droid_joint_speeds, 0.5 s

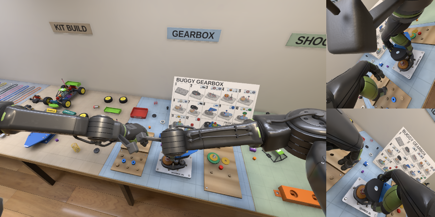R joints 88 8 -105 107 47 -87 104, 438 43 122, 0 -5 -100, 100 0 0, 61, tips 15 9 124, 24 84 125, 6 86 125, -10 43 56, -22 42 51. L joints 102 61 -122 130 -135 46 -117, 417 182 134, 1 -2 -100, -90 43 -1, 24, tips 15 -28 124, 24 -66 126, 7 -66 126, -10 -40 66, -21 -39 59. Torso joints 449. Base. Camera 106 20 627, 74 16 -65, 21 -98 0

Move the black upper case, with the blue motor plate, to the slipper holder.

[0.04, 0.59, -0.16, 0.57, -0.19, 0.05, 0.05, 0.51, 0.000, 0.000, 0.000, 0.000, 0.000, 0.000, 0.000, 0.000, 0.000, 0.000, 0.000, 0.000, 0.000, 0.000, 0.000, -0.01, 0.00, 0.00, 0.00, -0.01, 0.00, 0.00, 0.76, 0.000, 0.000, 0.000, 0.000, 0.000, 0.000, 0.000, 0.000, 0.000, 0.000, 0.000, 0.000, 0.000, 0.000, 0.000, 0.002, 0.000, 0.000, 0.000]
